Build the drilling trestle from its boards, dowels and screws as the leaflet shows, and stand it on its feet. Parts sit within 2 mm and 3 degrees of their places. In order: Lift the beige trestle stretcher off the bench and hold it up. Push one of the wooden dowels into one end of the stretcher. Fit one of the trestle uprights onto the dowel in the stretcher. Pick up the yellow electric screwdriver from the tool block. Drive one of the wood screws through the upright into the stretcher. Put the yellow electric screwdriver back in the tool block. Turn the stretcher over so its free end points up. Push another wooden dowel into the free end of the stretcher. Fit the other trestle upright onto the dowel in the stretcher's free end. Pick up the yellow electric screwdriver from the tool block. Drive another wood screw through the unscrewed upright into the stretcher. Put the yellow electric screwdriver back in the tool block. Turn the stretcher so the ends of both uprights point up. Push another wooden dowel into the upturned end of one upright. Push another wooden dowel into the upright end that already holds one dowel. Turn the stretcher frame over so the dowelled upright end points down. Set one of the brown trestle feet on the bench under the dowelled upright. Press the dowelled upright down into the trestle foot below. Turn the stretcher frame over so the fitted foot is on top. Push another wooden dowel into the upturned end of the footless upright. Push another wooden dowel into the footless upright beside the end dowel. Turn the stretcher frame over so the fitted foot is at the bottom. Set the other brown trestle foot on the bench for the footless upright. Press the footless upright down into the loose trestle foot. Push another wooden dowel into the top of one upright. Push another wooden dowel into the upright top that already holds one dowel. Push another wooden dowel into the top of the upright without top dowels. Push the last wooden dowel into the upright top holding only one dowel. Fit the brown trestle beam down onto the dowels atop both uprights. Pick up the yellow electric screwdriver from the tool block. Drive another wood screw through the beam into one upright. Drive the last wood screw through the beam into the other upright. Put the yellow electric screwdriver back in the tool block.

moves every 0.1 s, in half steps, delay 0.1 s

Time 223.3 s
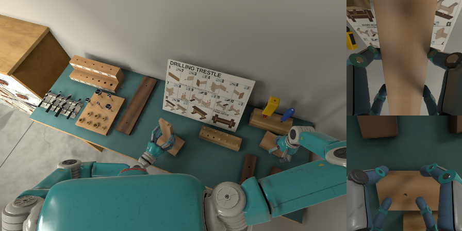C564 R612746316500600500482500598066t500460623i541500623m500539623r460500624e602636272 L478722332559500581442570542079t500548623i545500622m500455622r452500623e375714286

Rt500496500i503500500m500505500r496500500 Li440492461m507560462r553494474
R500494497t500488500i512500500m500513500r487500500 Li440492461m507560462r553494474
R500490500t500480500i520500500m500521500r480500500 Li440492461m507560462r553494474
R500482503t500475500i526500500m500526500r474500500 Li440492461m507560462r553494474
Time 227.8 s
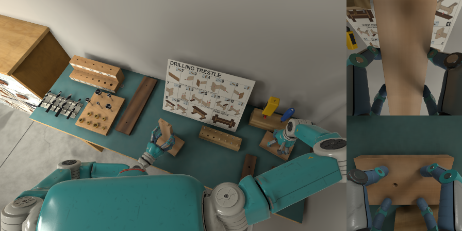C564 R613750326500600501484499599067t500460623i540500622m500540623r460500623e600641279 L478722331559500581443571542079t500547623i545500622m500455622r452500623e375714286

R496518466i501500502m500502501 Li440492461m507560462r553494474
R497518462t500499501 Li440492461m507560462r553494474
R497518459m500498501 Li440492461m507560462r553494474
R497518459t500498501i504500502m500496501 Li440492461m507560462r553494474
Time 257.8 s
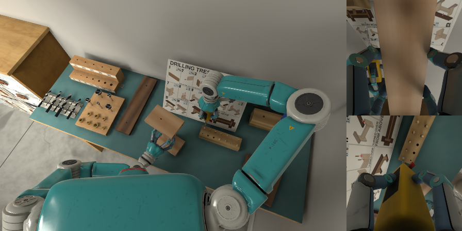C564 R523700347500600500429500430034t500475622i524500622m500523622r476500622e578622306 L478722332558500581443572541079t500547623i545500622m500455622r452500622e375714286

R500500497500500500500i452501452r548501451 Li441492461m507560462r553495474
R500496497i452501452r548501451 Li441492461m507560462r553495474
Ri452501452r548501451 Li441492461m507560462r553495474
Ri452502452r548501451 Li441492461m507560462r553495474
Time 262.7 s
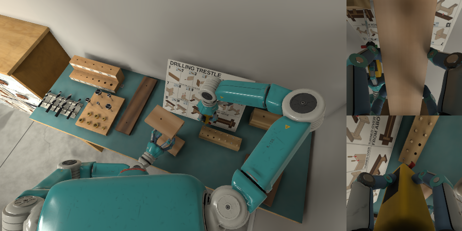C564 R523707347499600500429500429034t500475621i524500622m500523622r476500622e577625308 L478722332558500581443571541079t500547623i545500622m500455622r452500622e375714286

Ri452503453r548502451 Li441492461m507560462r553495474
Ri452503453r548503451 Li441492461m507560462r553495474
Ri452503453r548503452 Li441492461m507560462r553495474
Ri452503453r548503452 Li441492461m507560462r553495474
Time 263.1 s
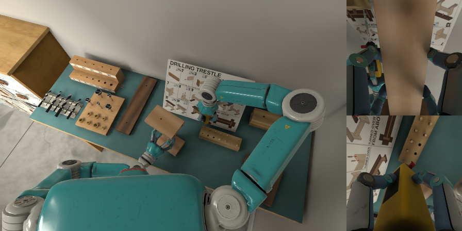C564 R523707347499600500429500429034t500475621i524500622m500523622r476500622e577625308 L478722332558500581443571541079t500547623i545500622m500455622r452500622e375714286

Ri452503453r548503452 Li441492461m507560462r553495474
R501498499i452503453r548503452 Li441492461m507560462r553495474
R501494499i452503453r548503452 Li441492461m507560462r553495474
R501490499i452503453r548503452 Li441492461m507560462r553495474
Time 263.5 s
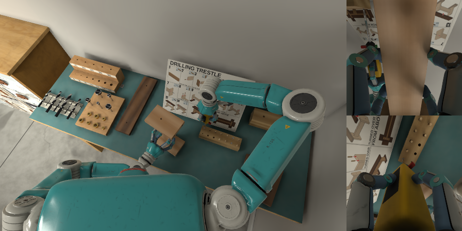C564 R523707347500600500429500429034t500475621i524500622m500523622r476500622e577625308 L478722332558500581443572541079t500547623i545500622m500455622r452500622e375714286

R500482497i452503453r548503452 Li441492461m507560462r553495474
R500470497i452503453r548503452 Li441492461m507560462r553495474
R499460499i452503452m500452447r548503451 Li441492461m507560462r553495474
R499448499i452503452r548503451 Li441492461m507560462r553495474
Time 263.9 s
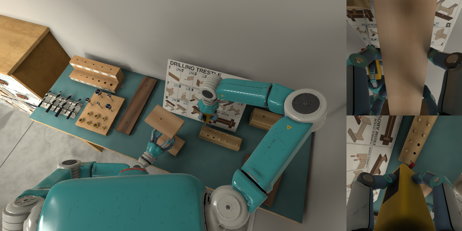C564 R523702347499600500429500429034t500475621i524500622m500523622r476500622e578623307 L478722332558500581443571541079t500547623i545500622m500455622r452500622e375714286

R499440499i452503453r548503452 Li441492461m507560462r553495474
R488428495i452503453r548503451 Li441492461m507560462r553495474
R477418493i452503453r548503452 Li441492461m507560462r553495474
R470408489i452503453r548503452 Li441492461m507560462r553495474
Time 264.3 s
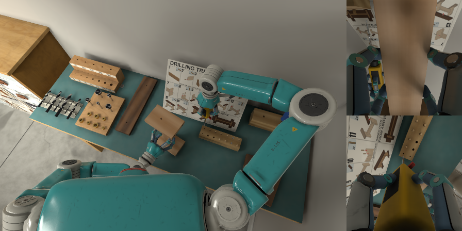C564 R521690347499600500429500429034t500475621i524500622m500523622r476500622e578619305 L478722332558500581443571541079t500547623i545500622m500455622r452500622e375714286

R467400489i452503453r548503452e478454494 Li441492461m507560462r553495474
R466398490i452503453r548503452 Li441492461m507560462r553495474
R464398489t500539470i452503453r548503452 Li441492461m507560462r553495474
R465400488i452503453r548503452 Li441492461m507560462r553495474
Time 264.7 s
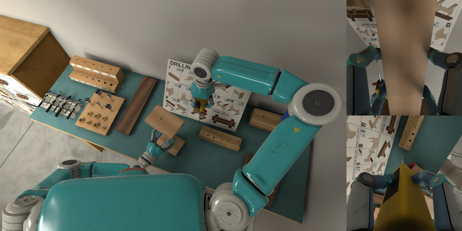C564 R513666344500600500429500429034t500475621i524500622m500523622r476500622e573608303 L478722332558500581443572541079t500547623i545500622m500455622r452500622e375714286

R465398488i452503453r548503452 Li441492461m507560462r553495474
R465398488i452503453r548503452 Li441492461m507560462r553495474
R464400489i452503453r548503452 Li441492461m507560462r553495474
R463406488i452503453r548503452 Li441492461m507560462r553495474
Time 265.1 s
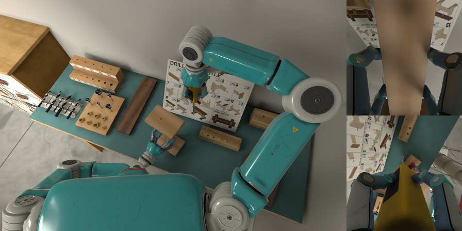C564 R505644342499600500429500429034t500475621i524500622m500523622r476500622e566600303 L478722332558500581443572541079t500547623i545500622m500455622r452500622e375714286

R458414486i452503453r548503452 Li441492461m507560462r553495474
R450432484i452503453r548503452e450464501 Li441492461m507560462r553495474
R441454482i452503453r548503452 Li441492461m507560462r553495474
R431474478i452503453r548503452 Li441492461m507560462r553495474
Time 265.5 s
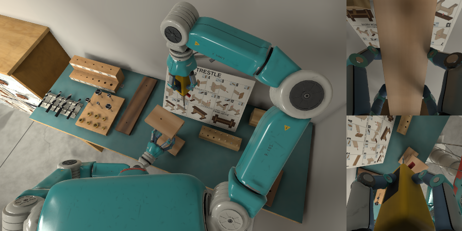C564 R494630339500600500430500429034t500475621i524500622m500523622r476500622e555593304 L478722332558500581443572541079t500547623i545500622m500455622r452500622e375714286

R420488476i452503453r548503452 Li441492461m507560462r553495474
R417498476i452503453r548503452 Li441492461m507560462r553495474
R422504475i452503453r548503452 Li441492461m507560462r553495474
R442510480500500500500i452503453m500452446r548503451 Li441492461m507560462r553495474
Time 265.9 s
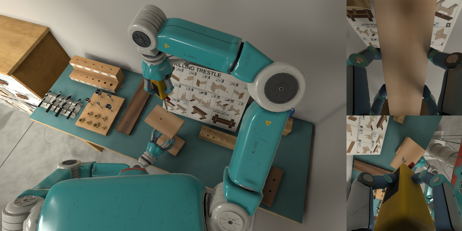C564 R477630335500600500429500429034t500475621i524500622m500523622r476500622e542590306 L478722332558500581443572541079t500547623i545500622m500455622r452500622e375714286

R461516486i452503453r548503451 Li441492461m507560462r553495474
R483516492i452503453r548503451 Li441492461m507560462r553495474
R496510496i452503453r548503452 Li441492461m507560462r553495474
R501502499i452503453r548503452 Li441492461m507560462r553495474
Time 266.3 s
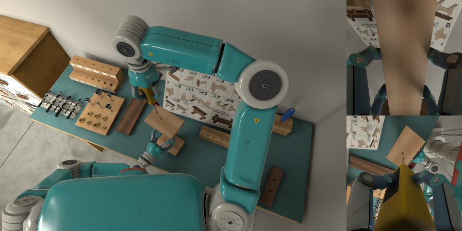C564 R471634333500600500430500429034t500475621i524500622m500523622r476500622e539591308 L478722332558500581443572541079t500547623i545500622m500455622r452500622e375714286

Ri452503453r548503452 Li441492461m507560462r553495474
R500496497i452503453r548503452 Li441492461m507560462r553495474
Ri452503453r548503452 Li441492461m507560462r553495474
R501496496t500538470i452503453r548503452 Li441492461m507560462r553495474
R504500498i452503453r548503452 Li441492461m507560462r553495474
R507506498i452503453r548503452 Li441492461m507560462r553495474
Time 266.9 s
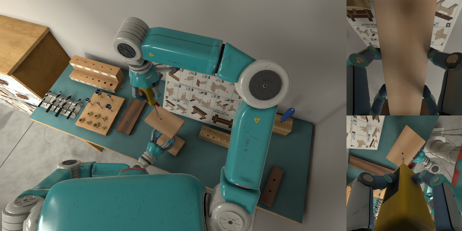C564 R471634333500600500430500429034t500475621i524500622m500523622r476500622e539591308 L478722332558500581443572541079t500547623i545500622m500455622r452500622e375714286

R508510500i452503453r548503452 Li441492461m507560462r553495474
R508510500i452503453r548503452 Li441492461m507560462r553495474
Ri452503453r548503451 Li441492461m507560462r553495474
Ri452503453r548503451 Li441492461m507560462r553495474
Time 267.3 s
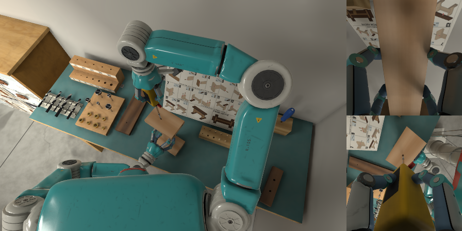C564 R473637333500600500430500429034t500475621i524500622m500523622r476500622e541592309 L478722332558500581443572541079t500547623i545500622m500455622r452500622e375714286

R500496497i452503453r548503451 Li441492461m507560462r553495474
Ri452503453r548503451 Li441492461m507560462r553495474
Ri452504453m500452445r548503451 Li441492461m507560462r553495474
Ri452504453r548503451 Li441492461m507560462r553495474
R500498500i452504453r548503452 Li441492461m507560462r553495474
Ri452504453m500452446r548503452 Li441492461m507560462r553495474
R500500497i452504453r548503451 Li441492461m507560462r553495474
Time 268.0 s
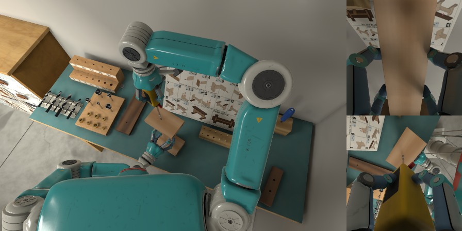C564 R473638334500600500430500429034t500475621i524500622m500523622r476500622e541592309 L478722332558500581443572541079t500547623i545500622m500455622r452500622e375714286

Ri452504453r548503452 Li441492461m507560462r553495474
R500500497i452504453r548503452 Li441492461m507560462r553495474
R501500499i452504453r548504452 Li441492461m507560462r553495474
R501500499i452504453r548504452 Li441492461m507560462r553495474
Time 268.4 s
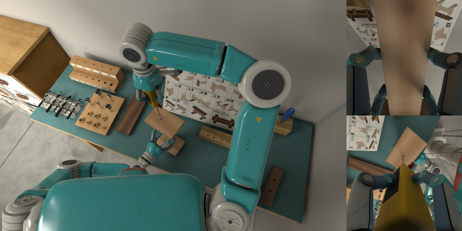C564 R473639334500600500430500429034t500475621i524500622m500523622r476500622e541592309 L478722332558500581443572541079t500547623i545500622m500455622r452500622e375714286

R500500497i452504453r548504452 Li441492461m507560462r553495474
R500500497t500538471i452504453r548504452 Li441492461m507560462r553495474
R501502496i452504453r548504452 Li441492461m507560462r553495474
R501504496i452504453r548504452 Li441492461m507560462r553495474
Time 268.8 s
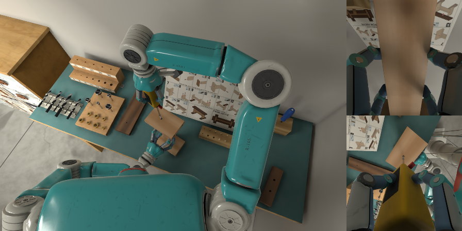C564 R473640334500600500430500429034t500475621i524500622m500523622r476500622e541593309 L478722332558500581443572541079t500547623i545500622m500455622r452500622e375714286

R501506499i452504453r548504452 Li441492461m507560462r553495474
R500506497i452504453r548504452 Li441492461m507560462r553495474
R500506497i452504453r548504452 Li441492461m507560462r553495474
R500504497i452504453r548504452 Li441492461m507560462r553495474
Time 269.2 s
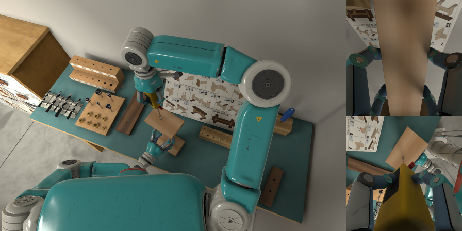C564 R473642334500600500430500429034t500475621i524500622m500523622r476500622e541594310 L478722332558500581443572541079t500547623i545500622m500455622r452500622e375714286

R500504497i452504453r548504452 Li441492461m507560462r553495474
R500506497i452504453r548504452 Li441492461m507560462r553495474
R500506497i452504453r548504452 Li441492461m507560462r553495474
R500496497i452504453r548504452 Li441492461m507560462r553495474
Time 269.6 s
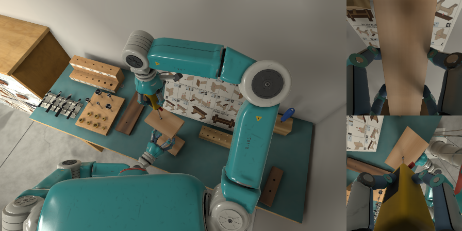C564 R473644334500600500429500429034t500475621i524500622m500523622r476500622e542594310 L478722332558500581443572541079t500547623i545500622m500455622r452500622e375714286

Ri452504453r548504451 Li440492461m507560462r553495474
Ri452504453r548504452 Li441492461m507560462r553495474
Ri452504453r548504451 Li440492461m507560462r553495474
Ri452504453r548504451 Li440492461m507560462r553495474
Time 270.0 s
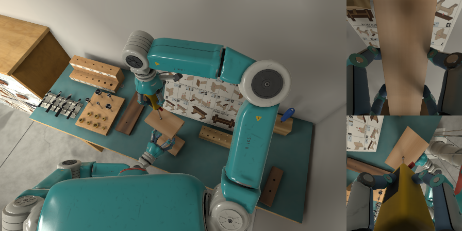C564 R473644334500600500430500429034t500475621i524500622m500523622r476500622e541594310 L478722332558500581443572541079t500547623i545500622m500455622r452500622e375714286

Ri452504453r548504451 Li440492461m507560462r553495474
Ri452504453r548504451 Li440492461m507560462r553495474
R501500499i452504453r548504451 Li440492461m507560462r553495474
R501504499i452504453r548504451 Li440492461m507560462r553495474
R501510499i452504453r548504451 Li440492461m507560462r553495474
R500516497i452504453m500452447r548504451 Li440492461m507560462r553495474
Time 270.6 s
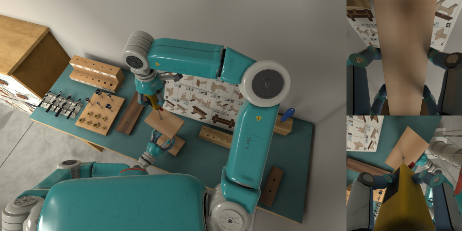C564 R473644334500600500430500429034t500475621i524500622m500523622r476500622e542594310 L478722332558500581443572541079t500547623i545500622m500455622r452500622e375714286

R501518499i452504453m500452448r548504451 Li440492461m507560462r553495474
R503520500t500539469i452500452m500453450 Li440492461m507560462r553495474
R501520501 Li440492461m507560462r553495474
R501520501 Li440492461m507560462r553495474
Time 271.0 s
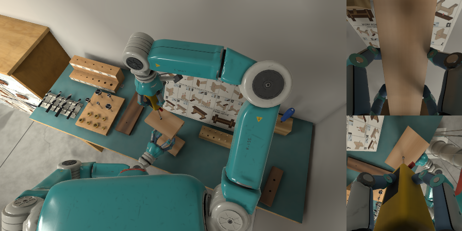C564 R473644333500600501430500429034t500475621i524500621m500523622r476500622e542594310 L478722332558500581443572541079t500547623i545500622m500455622r452500622e375714286

R501520501 Li440492461m507560462r553495474
R503522500 Li440492461m507560462r553495474
Li440492461m507560462r553495474
Li440492461m507560462r553495474
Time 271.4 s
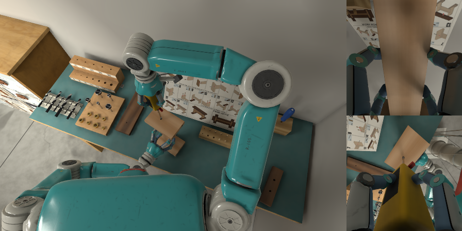C564 R473645333499600501430500429034t500475621i524500621m500523622r476500622e542594310 L478722332558500581443572541079t500547623i545500622m500455622r452500622e375714286

Li440492461m507560462r553495474
R501520501 Li440492461m507560462r553495474
R501520501 Li440492461m507560462r553495474
R501522501 Li440492461m507560462r553495474
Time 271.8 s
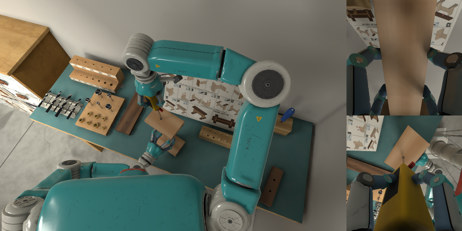C564 R473645333499600501430500429034t500475621i524500621m500523622r476500622e542594310 L478722332559500581443572541079t500547623i545500622m500455622r452500622e375714286

Li440492461m507560462r553495474
Li440492461m507560462r553495474
R504520501 Li440492461m507560462r553495474
R504522501 Li440492461m507560462r553495474
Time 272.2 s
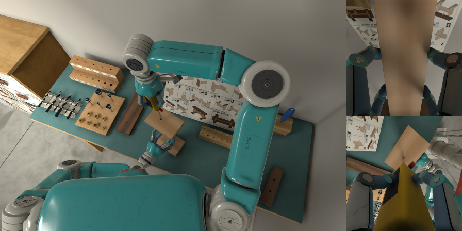C564 R473645333500600500430500429034t500475621i524500621m500523622r476500622e542595311 L478722332559500581443572541079t500547623i545500622m500455622r452500623e375714286

Li440492461m507560462r553495474
Li440492461m507560462r553495474
R503522500 Li440492461m507560462r553495474
Li440492461m507560462r553495474
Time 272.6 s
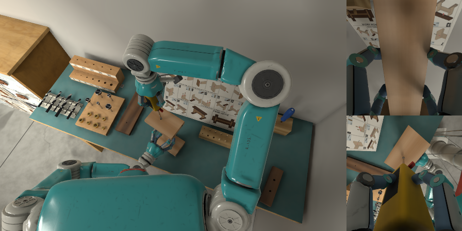C564 R473646333499600501430500428034t500475621i524500621m500523622r476500622e542595311 L478722332559500581443572541079t500547623i545500622m500455622r452500623e375714286

Li440492461m507560462r553495474
R503522500 Li440492461m507560462r553495474
Li440492461m507560462r553495474
Li440492461m507560462r553495474
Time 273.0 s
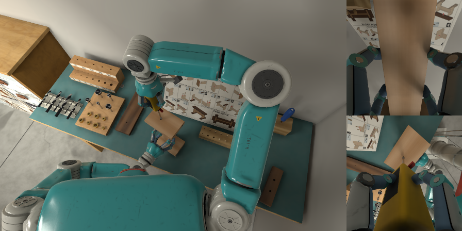C564 R473646333499600501430500428034t500475621i524500621m500523622r476500622e542595311 L478722332559500581443572541079t500547623i545500622m500455622r452500623e375714286

R503522503 Li440492461m507560462r553495474
Li440492461m507560462r553495474
R503522500 Li440492461m507560462r553495474
Li440492461m507560462r553495474
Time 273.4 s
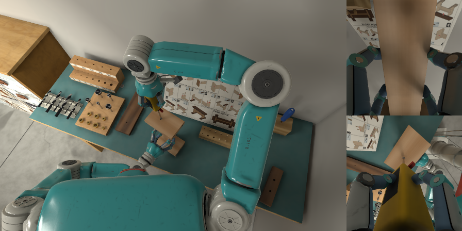C564 R473647333499600501430500428034t500475621i524500621m500523622r476500622e542595311 L478722332559500581443572541079t500547623i545500622m500455622r452500623e375714286

Li440492461m507560462r553495474
Li440492461m507560462r553495474
R504522501 Li440492461m507560462r553495474
Li440492461m507560462r553495474
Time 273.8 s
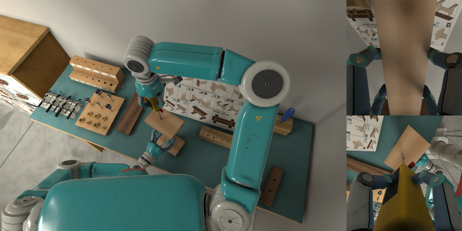C564 R473647333499600501430500428034t500475621i524500621m500523622r476500622e542595311 L478722332559500581444572541079t500547623i545500622m500455622r452500623e375714286

R503522500 Li440492461m507560462r553495474
Li440492461m507560462r553495474
Li440492461m507560462r553495474
Li440492461m507560462r553495474
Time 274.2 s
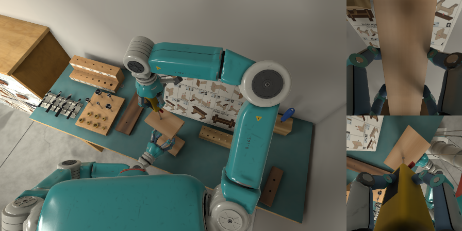C564 R473647333499600501430500428034t500475621i524500621m500523622r476500622e542595311 L478722332559500581444572541079t500547623i545500622m500455622r452500623e375714286

R501522501 Li440492461m507560462r553495474
Li440492461m507560462r553495474
R504522501 Li440492461m507560462r553495474
R504522501 Li440492461m507560462r553495474
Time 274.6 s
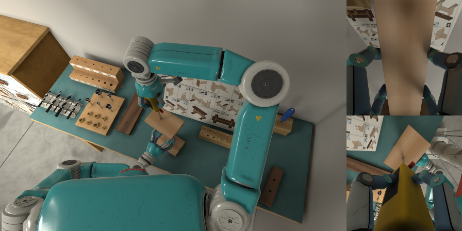C564 R473647333499600501430500428034t500475621i524500621m500523622r476500622e542595311 L478722332559500581444572541079t500547623i545500622m500455622r452500623e374714286

Li440492461m507560462r553495474
Li440492461m507560462r553495474
R503522500 Li440492461m507560462r553495474
R503522500 Li440492461m507560462r553495474
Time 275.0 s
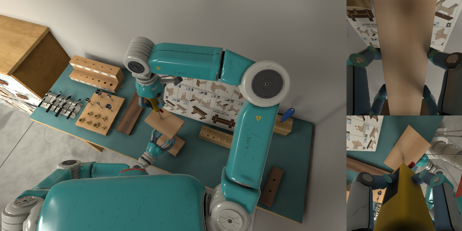C564 R473648333499600500430500428034t500475621i524500621m500523622r476500622e542595311 L478722332559500581444572541079t500547623i545500622m500455622r452500623e374714286

Li440492461m507560462r553495474
Li440492461m507560462r553495474
R501522501 Li440492461m507560462r553495474
Li440492461m507560462r553495474
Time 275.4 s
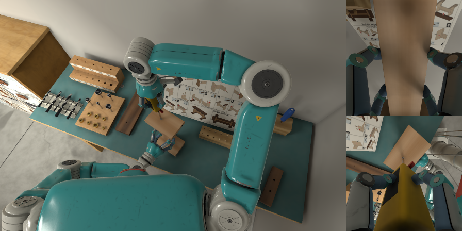C564 R473648333499600501431500428034t500475621i524500621m500523622r476500622e542595311 L478722332559500581444572541079t500547623i545500622m500455622r452500623e374714286

R504522501 Li440492461m507560462r553495474
R504522501 Li440492461m507560462r553495474
Li440492461m507560462r553495474
Li440492461m507560462r553495474
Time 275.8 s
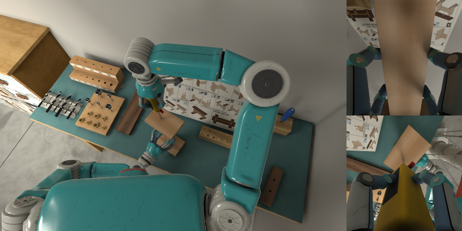C564 R473648333499600501431500428034t500475621i524500621m500523622r476500622e542596311 L478722332559500581444572541079t500547623i545500622m500455622r452500623e374714286

Li440492461m507560462r553495474
R503522500 Li440492461m507560462r553495474
Li440492461m507560462r553495474
Li440492461m507560462r553495474
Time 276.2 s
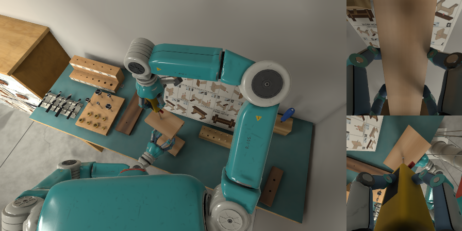C564 R473648333499600501431500428034t500475621i524500621m500523622r476500622e542596311 L478722332559500581444572541079t500547623i545500622m500455622r452500623e374714286

R503522503 Li440492461m507560462r553495474
Li440492461m507560462r553495474
Li440492461m507560462r553495474
Li440492461m507560462r553495474
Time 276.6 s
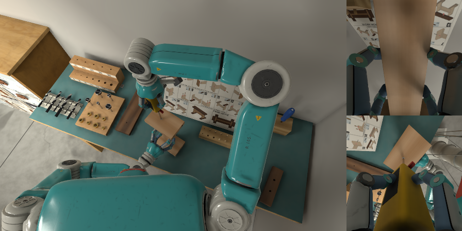C564 R473648333499600500431500428034t500475621i524500621m500523622r476500622e542596311 L478722332559500581444572541079t500547623i545500622m500455622r452500623e374714286

Li440492461m507560462r553495474
Li440492461m507560462r553495474
Li440492461m507560462r553495474
Li440492461m507560462r553495474
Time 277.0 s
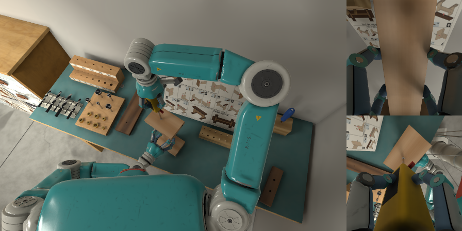C564 R473649333499600500431500428034t500475621i524500621m500523622r476500622e542596311 L478722332559500581444572541079t500547623i545500622m500455622r452500623e374714286

Li440492461m507560462r553495474
Li440492461m507560462r553495474
R503494500 Li440492461m507560462r553495474
R503456500 Li440492461m507560462r553495474
R500440500 Li440492461m507560462r553495474
R498456496 Li440492461m507560462r553495474
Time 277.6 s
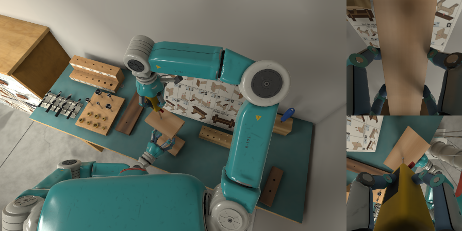C564 R473643334500600500430500429034t500475621i524500621m500523622r476500622e541594310 L478722332559500581443572541079t500547623i545500622m500455622r452500623e374714286

R498476496 Li440492461m507560462r553495474
R501482499 Li440492461m507560462r553495474
R524482503500506500500 Li440492461m507560462r553495474
R559484510500514500500 Li440492461m507560462r553495474
